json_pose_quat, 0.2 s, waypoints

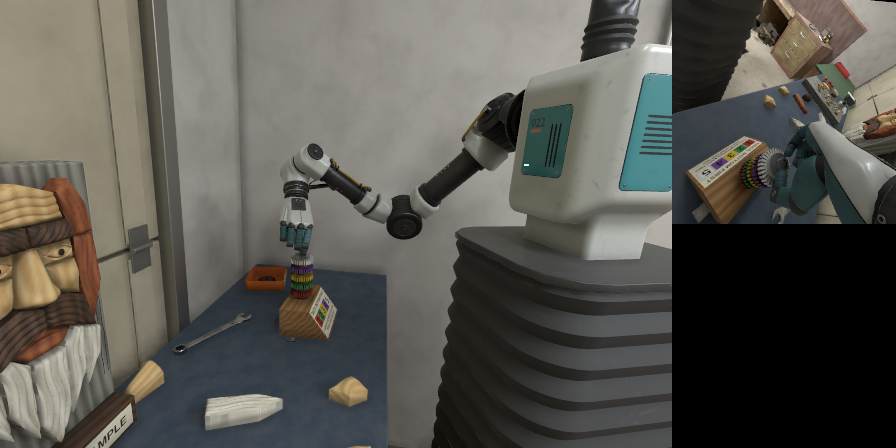R 447 -284 1019, 7 0 -100, -6 100 0, 12, tips 18 28 107, 17 66 108, 7 43 74, -10 40 66, -22 39 59. Base. Camera 494 480 1275, -17 -96 -23, -99 16 4
{"arm": {"position": [0.447, -0.284, 1.019], "rotation": [0.036, -0.028, 0.999, 0.000], "gripper": 0.012, "thumb": [0.018, 0.028, 0.107], "index": [0.017, 0.066, 0.108], "middle": [0.007, 0.043, 0.074], "ring": [-0.010, 0.040, 0.066], "little": [-0.022, 0.039, 0.059]}, "base": [0.000, 0.000, 0.000]}

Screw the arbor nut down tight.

{"arm": {"position": [0.446, -0.284, 1.019], "rotation": [0.035, -0.023, 0.999, 0.000], "gripper": 0.006, "thumb": [0.018, 0.033, 0.106], "index": [0.018, 0.061, 0.108], "middle": [0.007, 0.044, 0.073], "little": [-0.021, 0.039, 0.059]}}
